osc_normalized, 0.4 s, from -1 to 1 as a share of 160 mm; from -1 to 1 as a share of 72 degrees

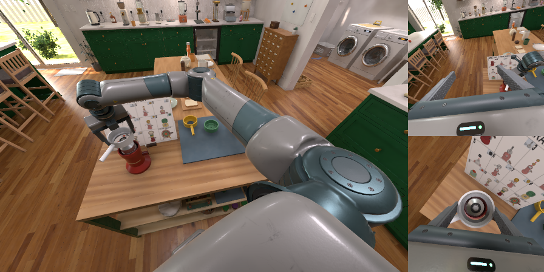R 684 22 249, 29 3 -96, 10 -100 0, 101. L 562 324 616, 85 -23 -47, -28 -96 -3, 128. Base. Head -36 48. Camera 119 -44 720, 54 -39 -75, -59 -81 0

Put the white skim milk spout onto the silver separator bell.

[0.005, -0.001, -0.280, 0.000, 0.000, 0.000, -0.43, 0.000, 0.000, 0.000, 0.000, 0.000, 0.000, -1.00, 0.000, 0.000, 0.000, 0.000, 0.000]
